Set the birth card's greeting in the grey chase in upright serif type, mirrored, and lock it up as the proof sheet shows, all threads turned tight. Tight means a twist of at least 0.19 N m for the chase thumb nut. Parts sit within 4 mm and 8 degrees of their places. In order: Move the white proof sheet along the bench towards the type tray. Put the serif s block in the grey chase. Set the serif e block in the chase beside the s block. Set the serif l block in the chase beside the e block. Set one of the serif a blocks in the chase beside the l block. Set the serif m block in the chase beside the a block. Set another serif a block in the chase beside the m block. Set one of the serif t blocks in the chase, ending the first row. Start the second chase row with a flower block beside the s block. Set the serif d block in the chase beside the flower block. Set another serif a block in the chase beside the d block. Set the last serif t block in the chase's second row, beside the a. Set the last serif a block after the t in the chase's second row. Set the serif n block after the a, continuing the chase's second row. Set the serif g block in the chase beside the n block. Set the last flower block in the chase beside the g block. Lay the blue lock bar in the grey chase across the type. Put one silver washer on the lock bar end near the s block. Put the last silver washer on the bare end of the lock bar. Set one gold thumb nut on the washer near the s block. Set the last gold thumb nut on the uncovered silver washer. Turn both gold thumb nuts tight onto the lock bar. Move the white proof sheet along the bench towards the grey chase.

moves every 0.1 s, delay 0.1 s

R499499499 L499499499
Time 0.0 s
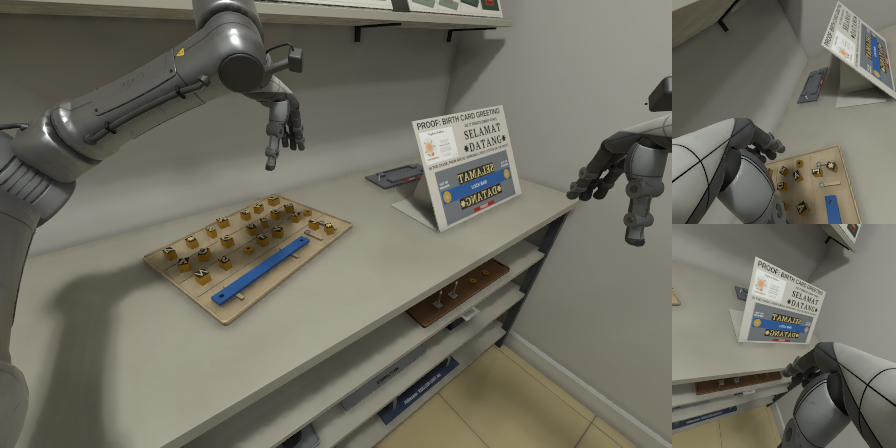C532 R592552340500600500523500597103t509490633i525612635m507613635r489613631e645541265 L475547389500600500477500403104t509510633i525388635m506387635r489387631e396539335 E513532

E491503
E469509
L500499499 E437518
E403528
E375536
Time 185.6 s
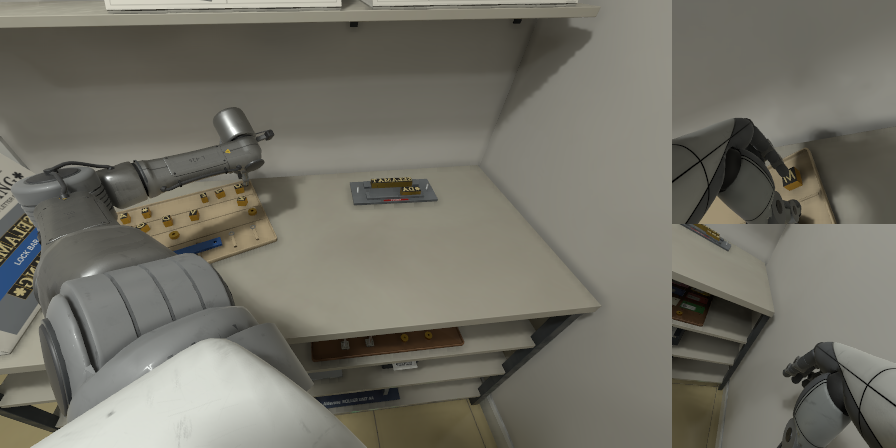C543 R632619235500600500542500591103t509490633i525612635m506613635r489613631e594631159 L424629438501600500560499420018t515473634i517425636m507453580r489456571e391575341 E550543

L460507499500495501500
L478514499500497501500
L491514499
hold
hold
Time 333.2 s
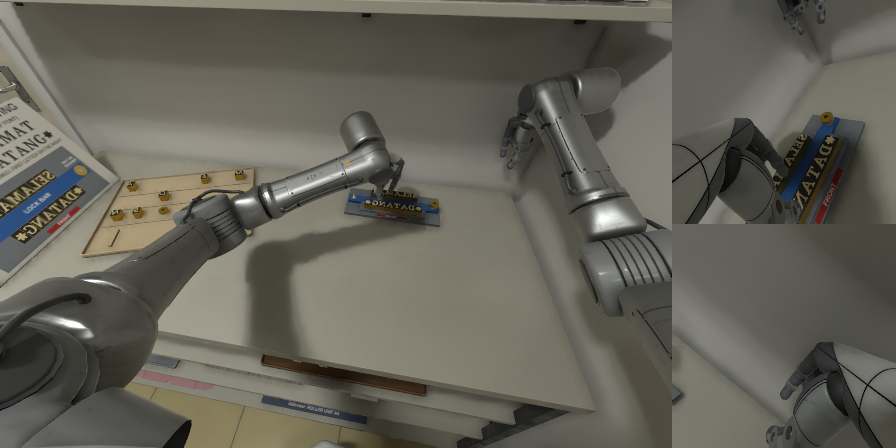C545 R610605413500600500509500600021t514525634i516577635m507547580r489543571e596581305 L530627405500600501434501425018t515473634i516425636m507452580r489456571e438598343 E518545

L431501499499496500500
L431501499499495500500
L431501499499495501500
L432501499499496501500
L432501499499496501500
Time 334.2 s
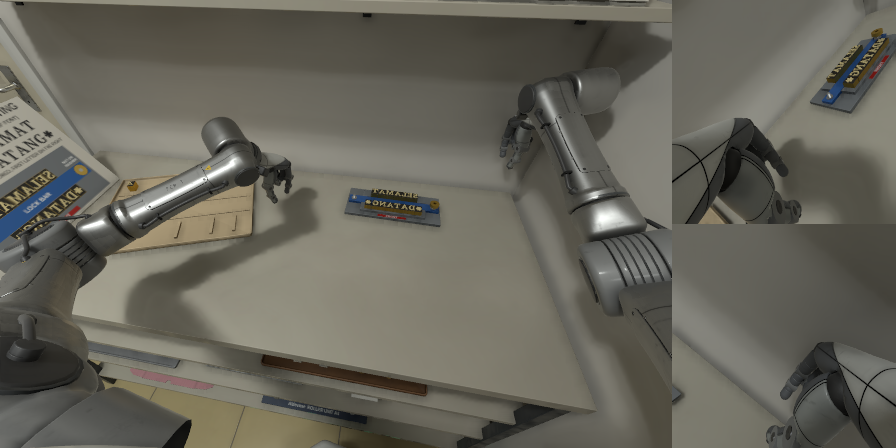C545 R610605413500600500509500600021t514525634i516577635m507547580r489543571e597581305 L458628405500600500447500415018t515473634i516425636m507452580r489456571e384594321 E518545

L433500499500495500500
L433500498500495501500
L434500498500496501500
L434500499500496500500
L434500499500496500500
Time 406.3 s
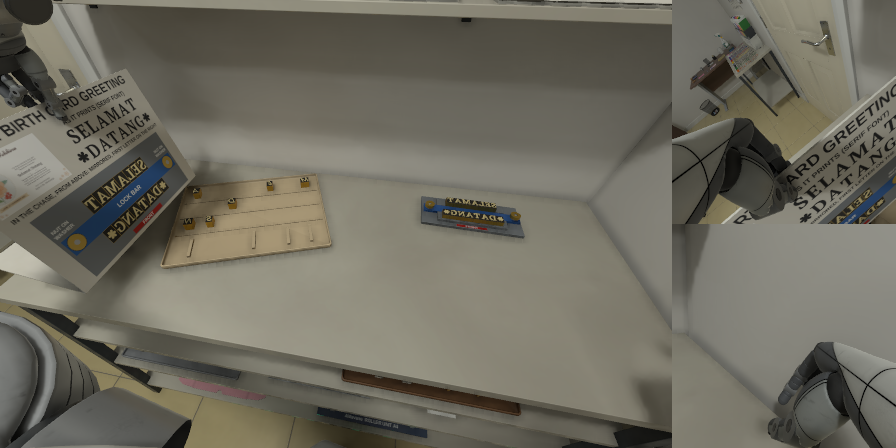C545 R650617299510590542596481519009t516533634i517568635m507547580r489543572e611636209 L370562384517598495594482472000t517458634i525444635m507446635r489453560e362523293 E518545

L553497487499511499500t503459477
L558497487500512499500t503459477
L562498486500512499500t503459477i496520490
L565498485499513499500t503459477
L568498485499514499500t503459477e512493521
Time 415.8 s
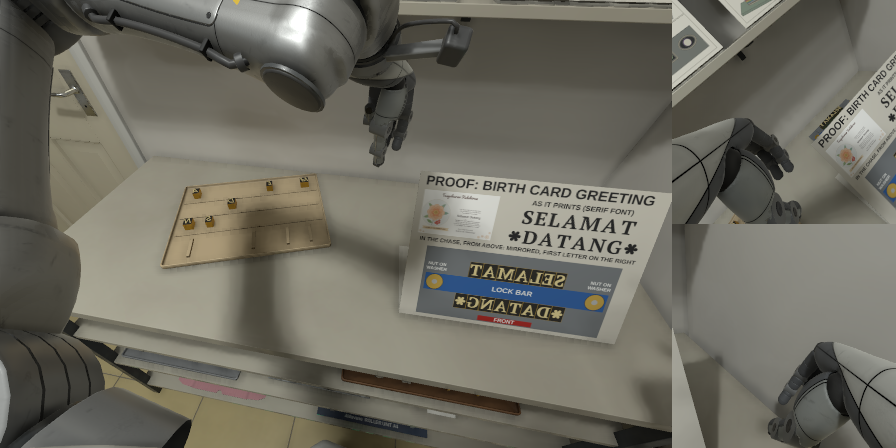C545 R650617299510590542596481519009t516533634i517568635m507547580r489543572e610636209 L517559347501600501457501410034t515474634i526424635m507424635r489456571e417511342 E518545

hold
hold
hold
hold
hold
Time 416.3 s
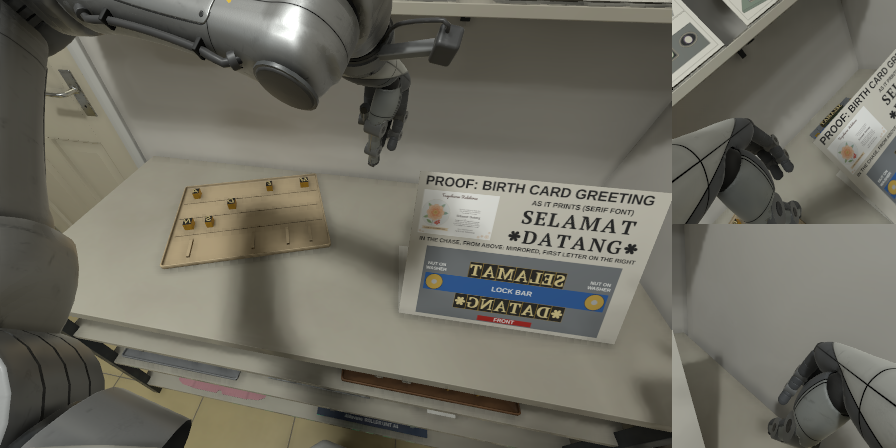C545 R650617299510590542596481519009t516533634i517568635m507547580r489543572e610636209 L516559347500600500458500409034t515474634i526424635m507424635r489456571e416511342 E518545

hold
hold
hold
hold
hold
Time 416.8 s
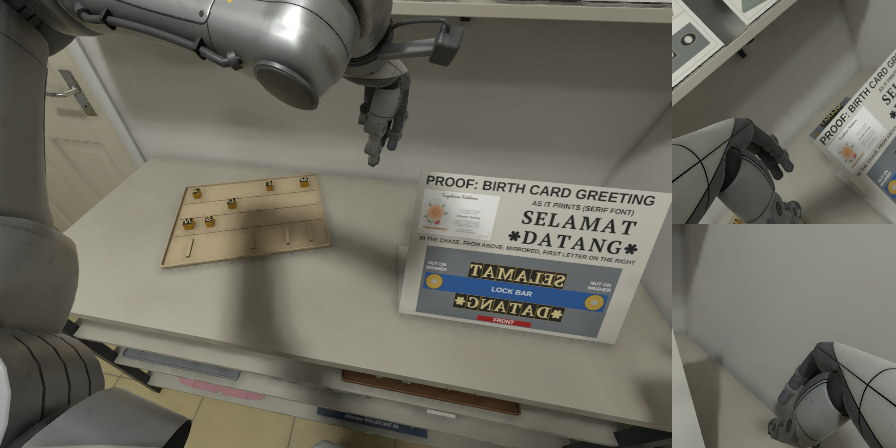C545 R650617299510590542596481519009t516533634i517568635m507547580r489543572e610636209 L516559347500600500458500409034t515474634i526424635m507424635r489456571e416511342 E518545

done
